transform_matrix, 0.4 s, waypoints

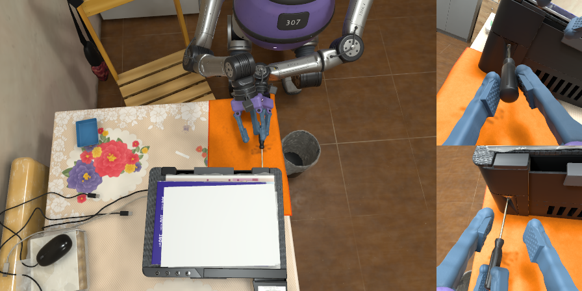R 659 -208 174, 78 16 -60, -7 -94 -34, 36. L 613 -173 86, 100 -8 0, -6 -78 62, 16. Camera 1012 -321 1142, -32 0 -95, 7 100 -2
right matrix: 0.619 -0.069 0.783 0.659 -0.309 -0.937 0.162 -0.208 0.722 -0.341 -0.601 0.174; gripper: 0.036
left matrix: 0.046 -0.063 0.997 0.613 0.622 -0.779 -0.078 -0.173 0.781 0.624 0.003 0.086; gripper: 0.016

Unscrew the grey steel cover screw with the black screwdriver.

right matrix: 0.619 -0.069 0.782 0.659 -0.309 -0.937 0.161 -0.207 0.722 -0.341 -0.602 0.174
left matrix: 0.079 -0.002 0.997 0.615 0.996 0.028 -0.079 -0.172 -0.028 1.000 0.004 0.085; gripper: 0.000
